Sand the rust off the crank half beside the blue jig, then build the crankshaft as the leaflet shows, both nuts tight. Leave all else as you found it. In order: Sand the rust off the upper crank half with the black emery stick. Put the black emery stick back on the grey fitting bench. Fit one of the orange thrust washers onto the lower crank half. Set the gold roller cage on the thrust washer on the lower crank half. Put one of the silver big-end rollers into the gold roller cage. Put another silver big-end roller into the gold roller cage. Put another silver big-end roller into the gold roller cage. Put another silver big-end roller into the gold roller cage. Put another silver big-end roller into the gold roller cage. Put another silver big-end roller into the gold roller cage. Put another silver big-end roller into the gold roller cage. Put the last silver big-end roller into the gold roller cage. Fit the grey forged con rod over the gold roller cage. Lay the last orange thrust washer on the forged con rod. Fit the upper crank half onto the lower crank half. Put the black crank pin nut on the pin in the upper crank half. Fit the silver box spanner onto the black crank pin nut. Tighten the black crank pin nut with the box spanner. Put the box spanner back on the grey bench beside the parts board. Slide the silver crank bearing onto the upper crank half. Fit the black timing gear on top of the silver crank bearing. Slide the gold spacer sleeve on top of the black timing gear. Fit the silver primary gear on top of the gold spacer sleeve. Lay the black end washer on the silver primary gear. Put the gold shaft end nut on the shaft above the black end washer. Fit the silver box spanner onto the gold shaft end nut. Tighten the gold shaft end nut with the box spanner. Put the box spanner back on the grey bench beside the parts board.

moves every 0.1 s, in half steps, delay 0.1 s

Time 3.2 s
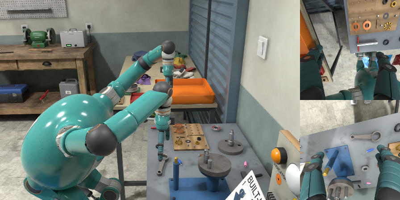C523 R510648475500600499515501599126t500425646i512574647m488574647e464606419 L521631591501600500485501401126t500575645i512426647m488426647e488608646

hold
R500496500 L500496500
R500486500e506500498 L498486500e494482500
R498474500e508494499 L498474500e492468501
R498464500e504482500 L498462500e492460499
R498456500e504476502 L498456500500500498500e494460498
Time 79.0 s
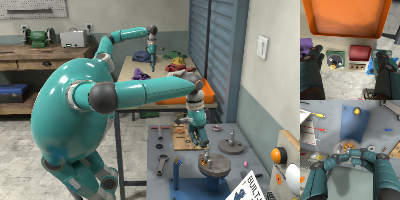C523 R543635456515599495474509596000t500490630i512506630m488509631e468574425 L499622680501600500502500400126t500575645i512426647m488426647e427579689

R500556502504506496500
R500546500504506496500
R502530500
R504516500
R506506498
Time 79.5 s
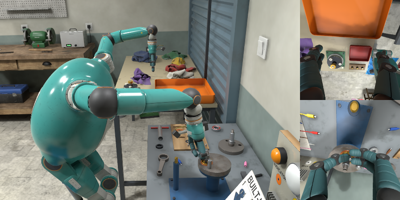C523 R543648457518598497479507598000t500490630i512506630m488509631e468577424 L499622680501600500502500400126t500575645i512426647m488426647e427579689

R506502498
R506502498
hold
R502504500
R502504500
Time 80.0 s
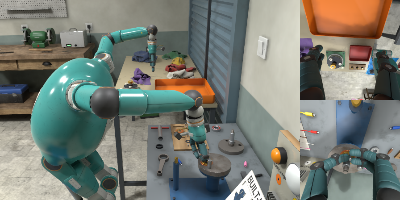C523 R545649456518598497479507598000t500490630i512506630m488509631e469578425 L499622680501600500502500400126t500575645i512426647m488426647e427579689

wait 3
R500500500
hold
hold
Rm500499499
Rt500500499m500499500
Rt500498500i500502500m500502500
Rt500497500i500503500m500503500
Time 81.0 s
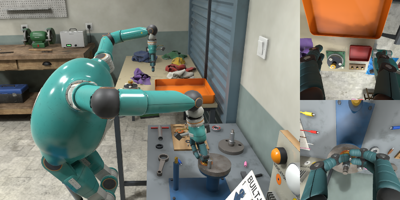C523 R545649456518598497479507598000t500490629i512506630m488509631e469578425 L499622680501600500502500400126t500575645i512426647m488426647e427579689

Rt500496500i500505500m500505500
Rt500495500i500506500m500505500
hold
Rt500498500i500504501
hold
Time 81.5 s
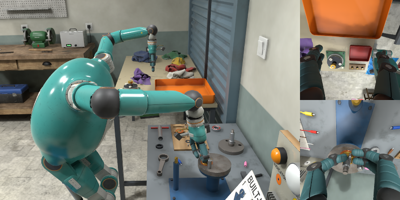C523 R545649456518598497479507598011t500485629i512512630m488514631e469578425 L499622680501600500502500400126t500575645i512426647m488426647e427579689

hold
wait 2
R500496500
R498492500498500500500
R492494499492502497500
R486500497490504493500
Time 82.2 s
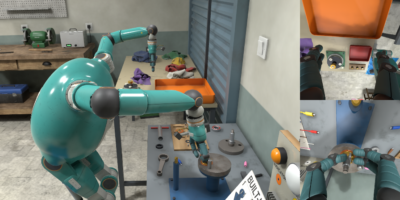C523 R545648456518598497479507598013t500484629i512514631m488515631e469578425 L499622680501600500502500400126t500575645i512426647m488426647e427579689

R488504493492504493500
R495508490
R499508490
R499504490
R497502490
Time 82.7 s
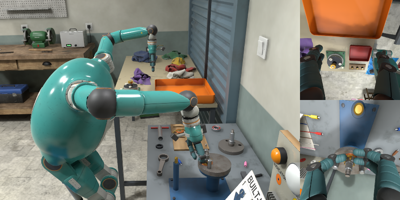C523 R543649454521597491482513597013t500484629i512514631m488515631e467578423 L499622680501600500502500400126t500575645i512426647m488426647e427579689

R497500488
R499500488
R501500490
R498496496
R498490502m500499499
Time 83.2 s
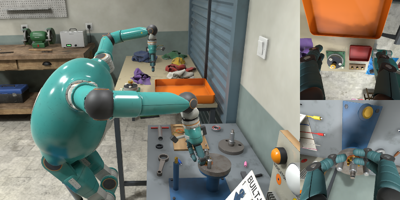C523 R542650452521597491482513597013t500484629i512514631m488515631e465578423 L499622680501600500502500400126t500575645i512426647m488426647e427579689

R498478504
R500462502m500499500
R500440500
R500428500e494480504
R498452500
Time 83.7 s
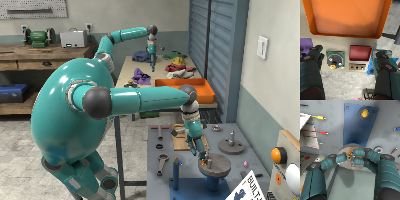C523 R542641452521597491482513597013t500484629i512514631m488514631e464577422 L499622680501600500502500400126t500575645i512426647m488426647e427579689

hold
R500502500
hold
R500502504
R500512526502498502500
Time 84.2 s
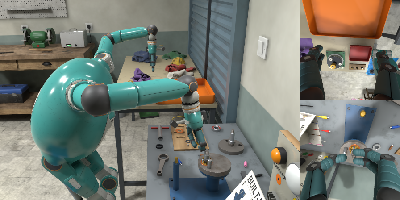C523 R542635452521597491482513597013t500484629i512514631m488514631e463575423 L499622680501600500502500400126t500575645i512426647m488426647e427579689

R500522552502494504500
R500532578502488504500
R501536594502484506500
R500538602503482508500
R500538604503482508500e563496543
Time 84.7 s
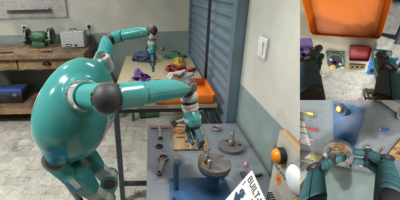C523 R542641467518598494474511596013t500484629i512514631m488514631e472575427 L499622680501600500502500400126t500575645i512426647m488426647e427579689

R498538604503480510500
R500536604503478510500
R500538602503476510500
R500540602501478510500
R500542602501478508500e565516573
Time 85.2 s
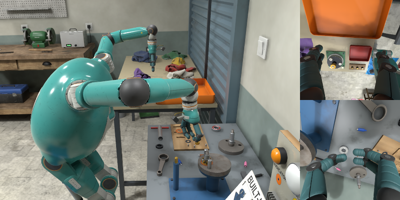C523 R541652496509600499455505589013t500484629i512514631m488514631e490576440 L499622680501600500502500400126t500575645i512426647m488426647e427579689

R501546600501480508500e560518577
R499550596501482508500
R499554590502484506500
R499550570502488504500
R499542544500494502500
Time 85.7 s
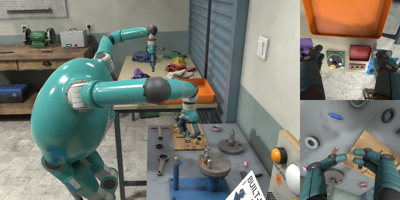C523 R541665523501600500439501579013t500484629i512514631m488514631e506583461 L499622680501600500502500400126t500575645i512426647m488426647e427579689

R501524520
R500508506500498500500
hold
hold
R500514500
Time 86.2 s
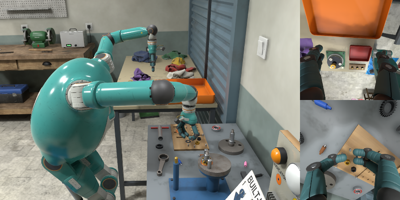C523 R541671529500600500436500577013t500484629i512514631m488514631e509587466 L499622680501600500502500400126t500575645i512426647m488426647e427579689

R498530500
R498536500
R500532500
R500528500
R500524500
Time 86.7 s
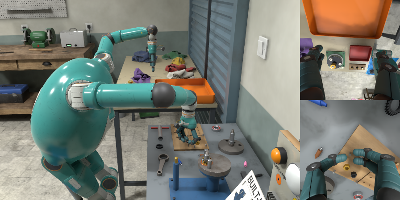C523 R541677529500600500436500577013t500484629i512514631m488514631e510590467 L499622680501600500502500400126t500575645i512426647m488426647e427579689

R500518500
R500512500
R500506500
hold
hold
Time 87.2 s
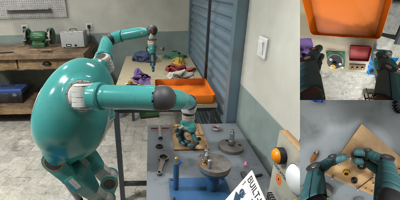C523 R541682529500600500436500577013t500484629i512514631m488514631e510593468 L499622680501600500502500400126t500575645i512426647m488426647e427579689

Rt500504500i500496500m500495500
Rt500505500i500495500
Ri500495500m500495500
Rt500504500i500495500m500495500
Rt500503500i500495500m500495500
Rt500504500i500495500m500495500
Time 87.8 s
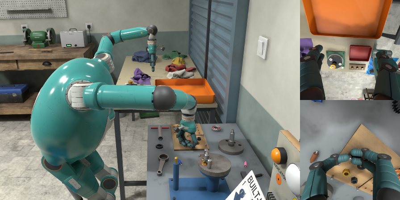C523 R541682529500600500436500577002t500490629i512509631m488508631e510593468 L499622680501600500502500400126t500575645i512426647m488426647e427579689

Rt500499499i500500499m500499498
Rm500499498
hold
Rt500501499i500500501m500498499
Rt500502500i500499500
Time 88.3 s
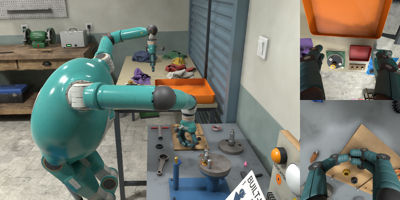C523 R541682529500600500436500577001t500489629i512507630m488508631e510593468 L499622680501600500502500400126t500575645i512426647m488426647e427579689

hold
Rm500499500
R500498500t500501500
R500486498
R501468490500502500500m500498499
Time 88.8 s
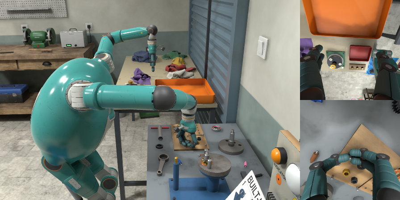C523 R541681529500600500436500577000t500490629i512507630m488508631e510593468 L499622680501600500502500400126t500575645i512426647m488426647e427579689

R501442460500508498500e479458460
R501424430500514496500e465446437
R502420414500520496500
R503424408500522496500
R505426406498524494500
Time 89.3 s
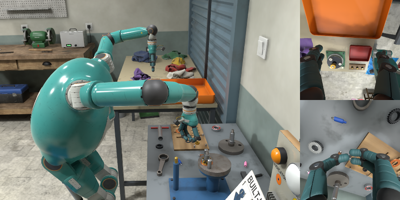C523 R541664513503600500446502584000t500490629i512507630m488508631e503583455 L499622680501600500502500400126t500575645i512426647m488426647e427579689

R503430404498526494500
R503434404498528494500
R503438400498528494500
R504440398496526494500e437478451
R504444396496526494500
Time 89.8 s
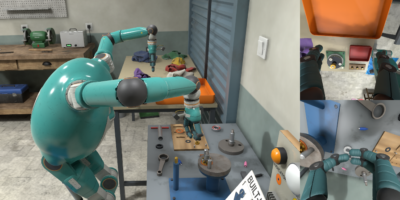C523 R542645487510600498469505595000t500490629i512507630m488508631e486575437 L499622680501600500502500400126t500575645i512426647m488426647e427579689

R504450394496522494500
R504462394496520496500
R503476410498514496500
R503490436498508498500
R503498466
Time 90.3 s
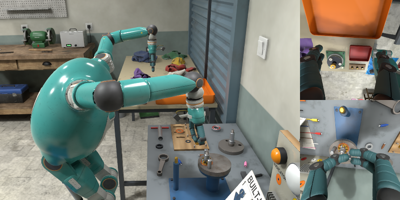C523 R543635460514599494486508599000t500490629i512507630m488508631e471574427 L499622680501600500502500400126t500575645i512426647m488426647e427579689

R501500490498502500500
hold
hold
R500522500498494498500
R500546500498490496500
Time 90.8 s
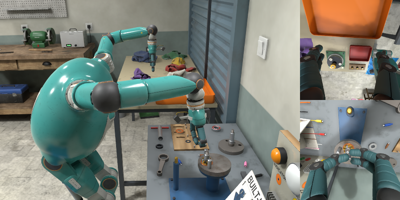C523 R543635457514599493487509599000t500490629i512507630m488508631e470574426 L499622680501600500502500400126t500575645i512426647m488426647e427579689

R498556498498488494500
R498552498498490494500
R500536500500494496500
R504520498
R506508496
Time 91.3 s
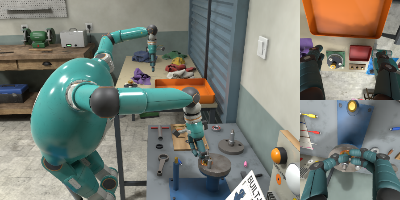C523 R543647457518598493480511597000t500490629i512507630m488508631e469577425 L499622680501600500502500400126t500575645i512426647m488426647e427579689

R506504496
R504502498
hold
R502502500
Re504494504
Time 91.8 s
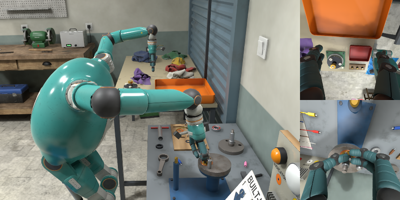C523 R544648457518598493480510597000t500490629i512507630m488508631e469578425 L499622680501600500502500400126t500575645i512426647m488426647e427579689

R502502500
hold
hold
hold
hold
hold
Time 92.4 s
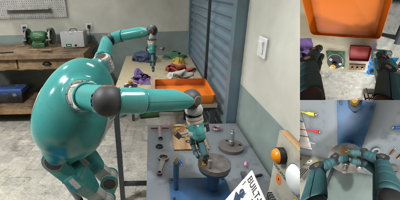C523 R545649457518598493480510597000t500490629i512507630m488508631e470577425 L499622680501600500502500400126t500575645i512426647m488426647e427579689

R500498500
hold
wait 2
Rm500499499
Rt500499500m500499500
Rt500498500i500502500m500502500
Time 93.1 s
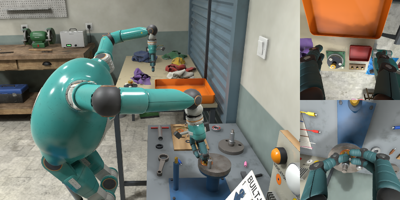C523 R545649457518598493480510597000t500490629i512507630m488508631e470577425 L499622680501600500502500400126t500575645i512426647m488426647e427579689

Rt500497500i500503500m500503500
Rt500496500i500505500m500505500
Rt500496500i500506500m500506500
hold
Rt500499500
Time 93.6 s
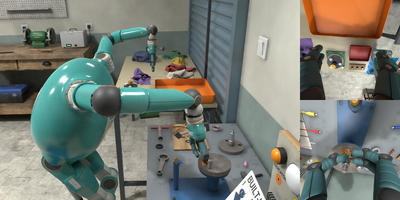C523 R545649457518598493480510597010t500485630i512512630m488513631e470577425 L499622680501600500502500400126t500575645i512426647m488426647e427579689

hold
Ri500501500m500500499
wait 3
R500496500
R498492500
R494496498498502498500
R492502495496506496500
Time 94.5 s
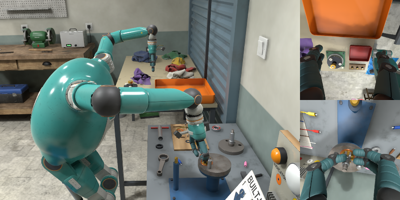C523 R545648457519598493480510597012t500484630i512514630m488514630e469577425 L499622680501600500502500400126t500575645i512426647m488426647e427579689

R493508491
R495510490
R495508488
R495504488
R495502488
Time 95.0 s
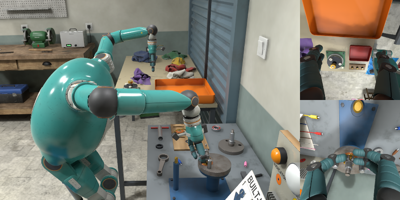C523 R543649454520598491482512598013t500484630i512514630m488515630e467577424 L499622680501600500502500400126t500575645i512426647m488426647e427579689

R497502488
R499500488
R499498488
R498496494
R498490502
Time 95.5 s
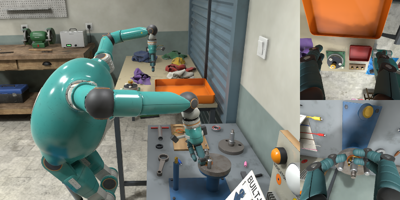C523 R542649451520598491482512598013t500484630i512514630m488515630e465578423 L499622680501600500502500400126t500575645i512426647m488426647e427579689

R498478504
R498462502
R500440500
R500428500
R500452502
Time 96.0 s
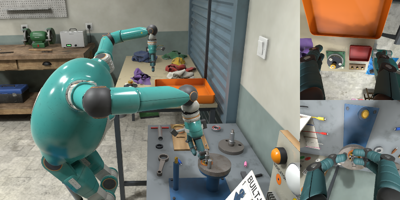C523 R542641451520598491483512598013t500484630i512514630m488515630e464576423 L499622680501600500502500400126t500575645i512426647m488426647e427579689

hold
R500500500
hold
R500500504
R502496526500496500500
